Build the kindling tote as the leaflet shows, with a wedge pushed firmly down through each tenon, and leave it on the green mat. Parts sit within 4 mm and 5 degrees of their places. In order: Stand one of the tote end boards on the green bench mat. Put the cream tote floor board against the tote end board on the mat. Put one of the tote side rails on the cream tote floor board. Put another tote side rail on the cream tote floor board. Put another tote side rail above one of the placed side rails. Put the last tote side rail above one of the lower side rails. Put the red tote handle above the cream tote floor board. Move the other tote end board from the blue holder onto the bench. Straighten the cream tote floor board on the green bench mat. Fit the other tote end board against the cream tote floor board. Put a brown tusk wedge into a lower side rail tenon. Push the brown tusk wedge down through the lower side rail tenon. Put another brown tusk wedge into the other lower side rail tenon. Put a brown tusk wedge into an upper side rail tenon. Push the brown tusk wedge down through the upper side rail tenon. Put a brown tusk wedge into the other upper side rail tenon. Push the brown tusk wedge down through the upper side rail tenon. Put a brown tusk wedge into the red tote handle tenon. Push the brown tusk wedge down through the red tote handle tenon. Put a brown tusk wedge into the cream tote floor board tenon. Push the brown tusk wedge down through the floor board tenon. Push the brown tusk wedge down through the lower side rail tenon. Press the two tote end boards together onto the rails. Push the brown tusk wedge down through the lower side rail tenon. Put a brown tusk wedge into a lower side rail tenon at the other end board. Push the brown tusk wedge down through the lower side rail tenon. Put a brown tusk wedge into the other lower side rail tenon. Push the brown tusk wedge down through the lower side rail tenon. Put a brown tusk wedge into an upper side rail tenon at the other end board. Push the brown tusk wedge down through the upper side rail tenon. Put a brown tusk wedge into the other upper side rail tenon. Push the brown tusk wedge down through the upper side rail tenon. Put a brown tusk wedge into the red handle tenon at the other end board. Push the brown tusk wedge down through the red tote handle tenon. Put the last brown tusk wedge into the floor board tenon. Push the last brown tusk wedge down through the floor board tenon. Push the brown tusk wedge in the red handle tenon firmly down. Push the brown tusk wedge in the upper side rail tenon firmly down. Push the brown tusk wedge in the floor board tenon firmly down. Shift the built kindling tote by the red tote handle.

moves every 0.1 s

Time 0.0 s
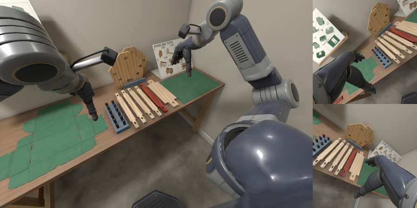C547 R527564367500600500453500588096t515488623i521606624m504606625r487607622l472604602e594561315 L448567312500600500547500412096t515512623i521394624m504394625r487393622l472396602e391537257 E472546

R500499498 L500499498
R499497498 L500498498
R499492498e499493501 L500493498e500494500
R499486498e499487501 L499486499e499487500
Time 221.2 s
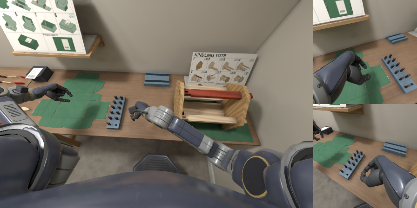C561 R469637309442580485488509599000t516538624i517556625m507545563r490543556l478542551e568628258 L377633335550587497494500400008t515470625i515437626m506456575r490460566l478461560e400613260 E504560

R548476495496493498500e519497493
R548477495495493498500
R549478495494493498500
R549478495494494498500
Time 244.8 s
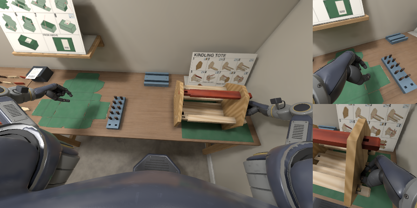C561 R617649317444582487515525596000t515536624i517554626m507545563r490543556l478542551e604610232 L377633335550587497494500400008t515470625i515437626m506456575r490460566l478461560e400613260 E504560

R500500503
R500500503500500500500
R500500502
R499501499
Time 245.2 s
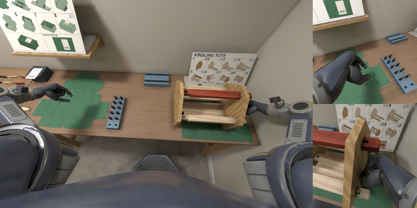C561 R617649319444582487515525596000t516536624i517554626m507545563r490543556l478542551e605610234 L377633335550587497494500400008t515470625i515437626m506456575r490460566l478461560e400613260 E504560

R499501494504500499500e496503492
R499501490507499498500
R499501491503500498500
R498503493498500499500
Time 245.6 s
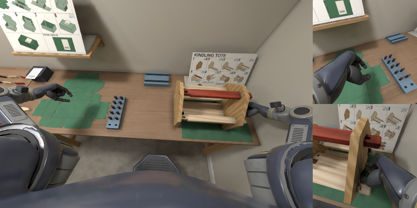C561 R617650316446584491515520597000t515537624i517554626m507545563r490543556l478542551e602612230 L377633335550587497494500400008t515470625i515437626m506456575r490460566l478461560e400613260 E504560

R499503495496500500500
R500503496496500500500
R500501498497500500500
R500500498
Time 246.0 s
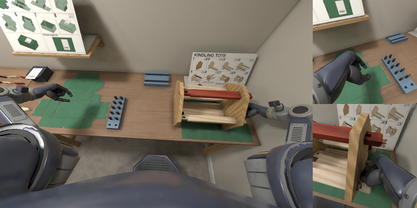C561 R616651315446583487515525596000t515536624i517554626m507545563r490543556l478542551e603611230 L377633335550587497494500400008t515470625i515437626m506456575r490460566l478461560e400613260 E504560

hold
hold
Rt504512496
hold
hold
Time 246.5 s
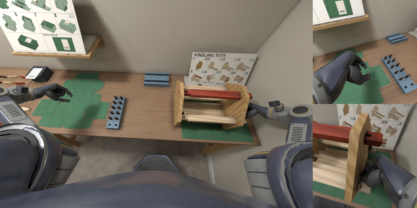C561 R617651315446583487515525596000t515536624i517554626m507545563r490543556l478542551e603611230 L377633335550587497494500400008t515470625i515437626m506456575r490460566l478461560e400613260 E504560

hold
hold
R500499500t503510497i501491497
R500499501t501504499i500496499
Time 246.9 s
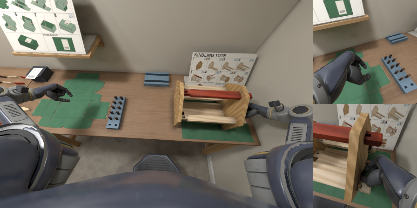C561 R617651315446583487515525596000t515536624i517554626m507545563r490543556l478542551e603611230 L377633335550587497494500400008t515470625i515437626m506456575r490460566l478461560e400613260 E504560

R500500502t500499500i500501500
R500499503t500498500i500502500
R500496503501498502500t500497500i500503500
R501494503501496504500t501497500i500504500
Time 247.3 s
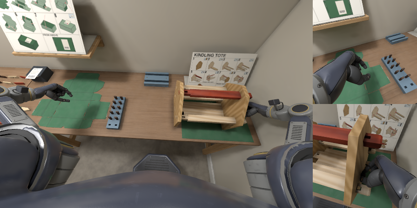C561 R617650317445582486514525596002t515534625i516557626m507545563r490543556l478542551e604610232 L377633335550587497494500400008t515470625i515437626m506456575r490460566l478461560e400613260 E504560

R501495503501496504500t501495500i499506500m500499504r500498503l500499503
R501498504501497504500t500497500r500497504
R500504502m500499507r500498506l501498506
R500510499t500501500m500500503l500499504
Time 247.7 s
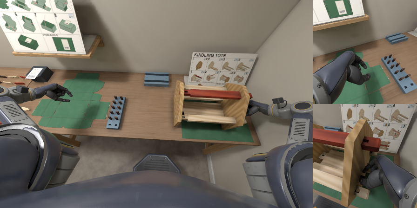C561 R617650318441579485508525597008t515530625i516562626m507544567r490540560l478540554e606609235 L377633335550587497494500400008t515470625i515437626m506456575r490460566l478461560e400613260 E504560

R500511498m500498505l500500503
R500509499i500500499m500499504r500500502l500500502
R500507499r500500502
R500505499m500500502r500500502
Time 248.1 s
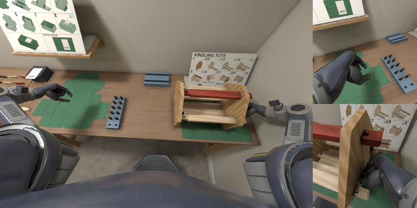C561 R617654318441579485508524597007t515530625i516562625m507543572r490540564l478540558e605610236 L377633335550587497494500400008t515470625i515437626m506456575r490460566l478461560e400613260 E504560

Rm500501502r500500502l501500501
hold
R500500499
Rl500499501
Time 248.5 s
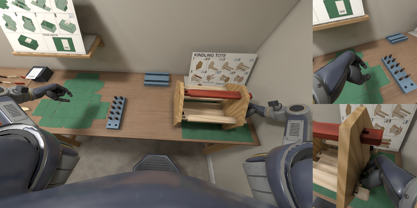C561 R617655318441579485508524597008t515531625i516562625m507544574r490540566l479540559e605610236 L377633335550587497494500400008t515470625i515437626m506456575r490460566l478461560e400613260 E504560

hold
Rt500501499
hold
R499499498
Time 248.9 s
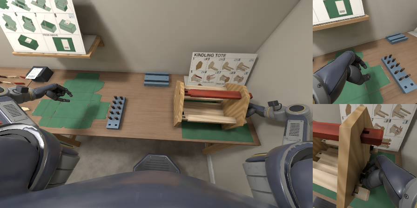C561 R617655318441579485508525597007t515531624i516562625m507544574r490540566l479539560e605610236 L377633335550587497494500400008t515470625i515437626m506456575r490460566l478461560e400613260 E504560

hold
R499500499t500502500i500498500
Rt500505499i500495499m500500497r500500498l501501498
Rt500504499i500496499r500500497
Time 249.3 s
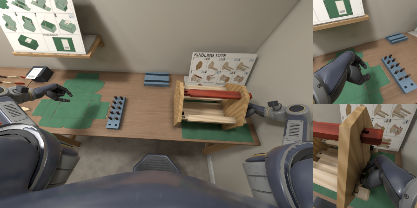C561 R617655318441579485508524597004t515533624i516561625m507544574r490540565l479539559e605610236 L377633335550587497494500400008t515470625i515437626m506456575r490460566l478461560e400613260 E504560

Rm500500497l501500497
Rt500496501i499503501m499500502r500500502l500500502
Ri499504501r500500502l500500502
Rt500495501i499505501r500500502l500500502
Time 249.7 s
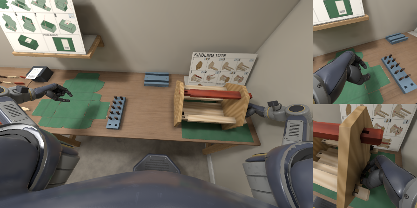C561 R617655318441579485508525597005t515532624i515561625m506544573r490540565l479539559e605610236 L377633335550587497494500400008t515470625i515437626m506456575r490460566l478461560e400613260 E504560

R500497499i499504501m500500501r500500501
R501495499t500499500i500502500
R504492499499503499500
R508490500498506498500
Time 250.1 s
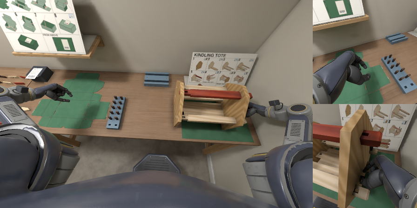C561 R617653318441580485510525596008t515530624i515563625m506544574r490540566l479539559e605610235 L377633335550587497494500400008t515470625i515437626m506456575r490460566l478461560e400613260 E504560

R514489500497510496500e505494494
R519488498496514494500
R518481492497515494500
R512472485499514494500
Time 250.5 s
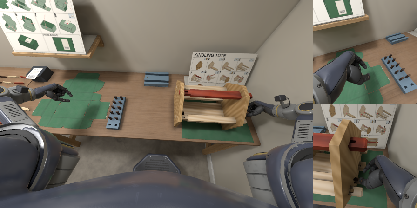C561 R625647317445583492530528591008t515530624i515563625m506544574r490540566l479539559e606608231 L377633335550587497494500400008t515470625i515437626m506456575r490460566l478461560e400613260 E504560

R501464478501510493500
R490460473503506494500e484510479
R480461473504502495500e476519490
R473464475504499495500e473523501
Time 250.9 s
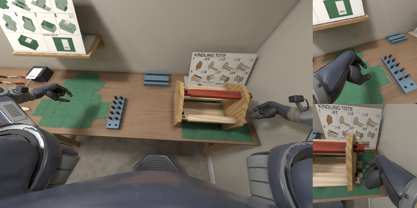C561 R623632309453588500542522588008t515530624i515563625m506544574r490540566l479539559e599613223 L377633335550587497494500400008t515470625i515437626m506456575r490460566l478461560e400613260 E504560

R465469480502497497500e475522510
R459475485500495499500e482515511
R454482492497493500500e491507508
R450488498496491500500e498502507
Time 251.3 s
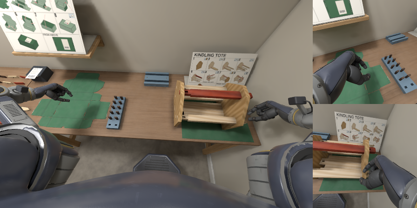C561 R607619301457590501540518590008t515530624i515563625m506544574r490540566l479539559e591620226 L377633335550587497494500400008t515470625i515437626m506456575r490460566l478461560e400612260 E504560

R448492502495490501500e503500509
R448495505494491502500e508497510
R448498507493491502500e511495514
R448499508493492502500e514493517
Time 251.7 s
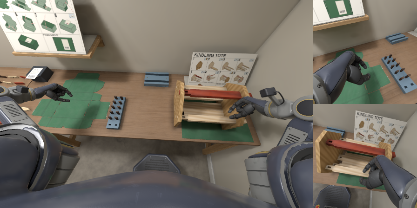C561 R581617303457589486525527593008t515530624i515563625m506544574r490540566l479539559e593619231 L377633335550587497494500400008t515470625i515437626m506456575r490460566l478461560e400613260 E504560

R448500508494492502500e523486517
R448501507494492501500e532477519
R449501506494493501500e534471527
R449501506495494500500e529469536
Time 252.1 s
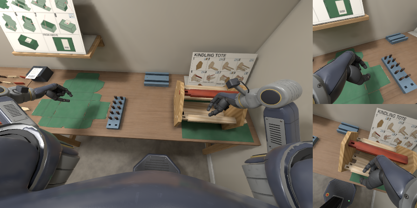C561 R558617306459587472514537592008t515530624i515563625m506544574r490540566l479539559e606609241 L377633335550587497494500400008t515470625i515437626m506456575r490460566l478461560e400613260 E504560

R448502505497495500500e516477544
R447503504498496499500e500489550
R447504502500496498500e488496551
R447504501503497498500e481498549
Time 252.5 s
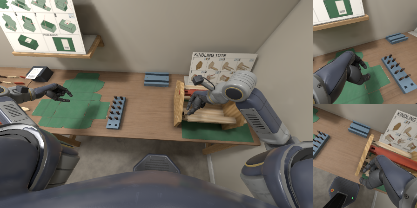C561 R534618307464587466509540591008t515530624i515563625m506544574r490540566l479539559e607603262 L377633335550587497494500400008t515470625i515437626m506456575r490460566l478461560e400613260 E504560

R448506500505498498500e476499546
R449508499506499498500e470500543
R450510499507500499500e467502537
R451513500508500500500e465503531
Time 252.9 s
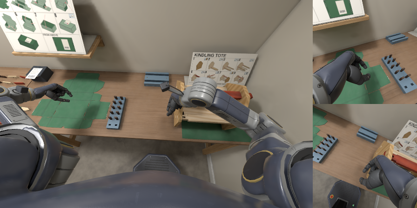C561 R511622308468590472508532594008t515530624i515563625m506544574r490540566l479539559e595602282 L377633335550587497494500400008t515470625i515437626m506456575r490460566l478461560e400613260 E504560

R452517502508500500500e464505525
R453520504508500501500e465506519
R455522506507500502500e466511510
R456523507507500503500
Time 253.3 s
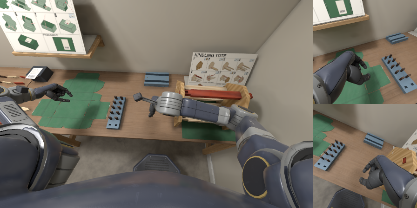C561 R490631311467593482507521597008t515530624i515563625m506544574r490540566l479539559e579605291 L377633335550587497494500400008t515470625i515437626m506456575r490460566l478461560e400613260 E504560

R457525507507500503500
R458526507506500503500
R458526508506500503500e468504505
R458526508506500503500e467502505
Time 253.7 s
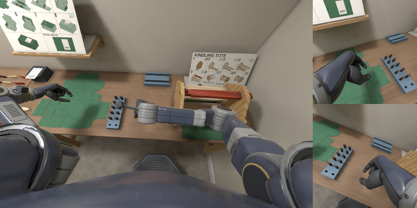C561 R472641314464593490506513599008t515530624i515563625m506544574r490540566l479539559e564608293 L377633335550587497494500400008t515470625i515437626m506456575r490460566l478461560e400613260 E504560

R458526508506500503500e466501503
R458526508506500503500e465500501
R459526509506501503500e464499500
R462525508505501503500e465498498
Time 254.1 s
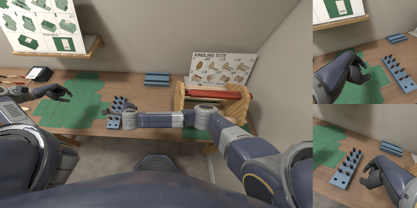C561 R450654318460592499506504600008t515530624i515563625m506544574r490540566l479539559e548608294 L377633335550587497494500400008t515470625i515437626m506456575r490460566l478461560e400613260 E504560

R471518506504500503500e473498497
R482511505
R493506503501501501500
hold
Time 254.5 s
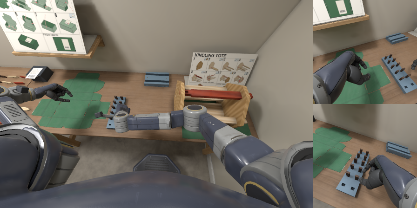C561 R440661321458591502506500600008t515530624i515563625m506544574r490540566l479539559e539608293 L378633335550587497494500400008t515470625i515437626m506456575r490460566l478461560e401613260 E504560

hold
hold
R501499500
hold
hold
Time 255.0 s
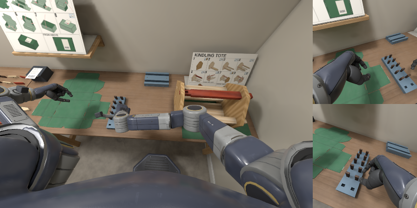C561 R440661321458591502506500600008t515530624i515563625m506544574r490540566l479539559e539608293 L378633335550587497494500400008t515470625i515437626m506456575r490460566l478461560e401613260 E504560

R502499500
hold
hold
hold
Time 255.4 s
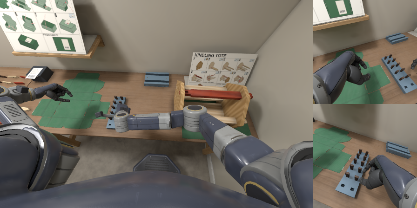C561 R440661321458591502506500600008t515530624i515563625m506544574r490540566l479539559e539608293 L378633335550587497494500400008t515470625i515437626m506456575r490460566l478461560e401613260 E504560

R500502498
R498505498
R495510499
R493514499
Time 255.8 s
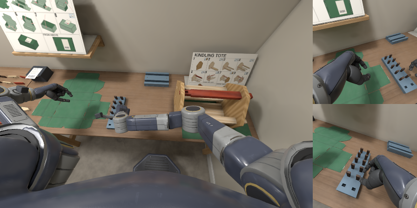C561 R438664321458591502506500600008t515530624i515563625m506544574r490540566l479539559e537608292 L378633335550587497494500400008t515470625i515437626m506456575r490460566l478461560e401613260 E504560

R492515499501499500500
R493514499
R495511499
R497506498
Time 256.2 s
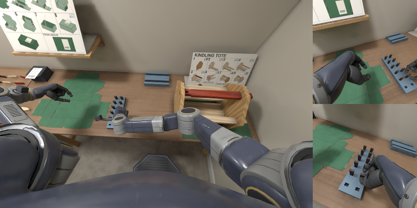C561 R435670321458591503505500600008t515530624i515563625m506544574r490540566l479539559e533608290 L378633335550587497494500400008t515470625i515437626m506456575r490460566l478461560e401613260 E504560

R499502498
hold
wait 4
R502500498
hold
